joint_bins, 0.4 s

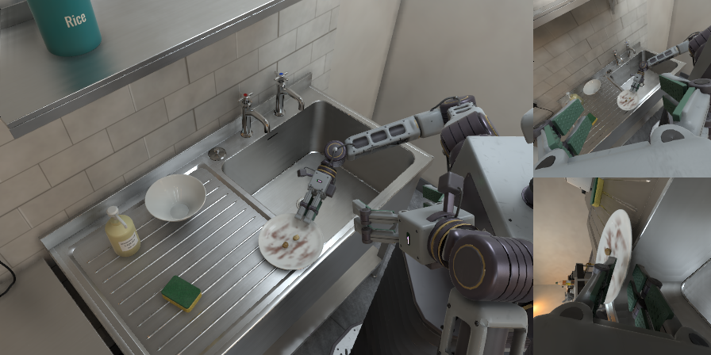R joints -44 54 16 115 -62 47 3, 402 -317 307, 43 78 -46, -22 -41 -89, 30. L joints 76 47 -20 134 -68 84 18, 321 64 859, 24 -80 -55, -96 -28 -1, 112. Torso joints 452. Camera 523 494 1414, 0 -66 -75, -100 -1 1

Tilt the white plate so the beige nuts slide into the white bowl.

142 121 113 121 133 129 119 68 128 128 128 128 128 128 128 255 128
